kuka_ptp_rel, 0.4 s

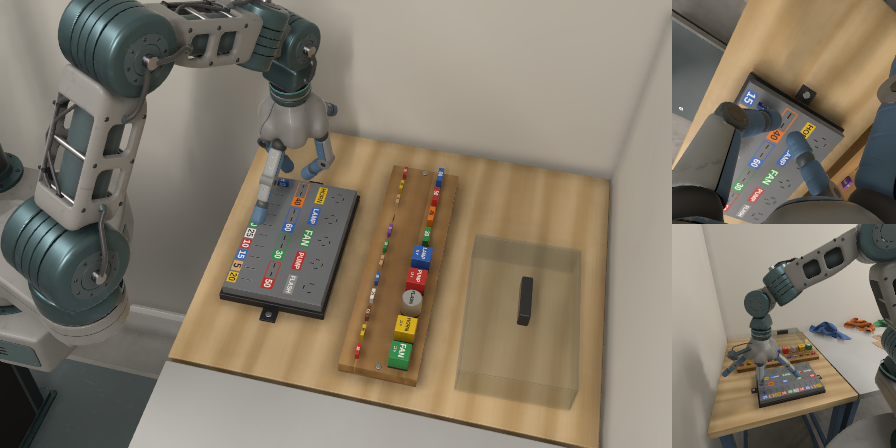R joints 23 -86 22 103 -2 51 76, 392 298 877, 1 7 -100, 98 -20 0, 14, tips 0 -16 158, 124 0 138, 0 16 157, -124 0 138. Torso joints 533. Base. Camera 675 -619 1833, -15 64 -75, 97 24 1

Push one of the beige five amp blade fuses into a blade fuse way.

PTP_REL {A1 -5.72, A2 13.06, A3 6.66, A4 -10.68, A5 3.81, A6 4.02, A7 30.14}
GRIP(13.9)
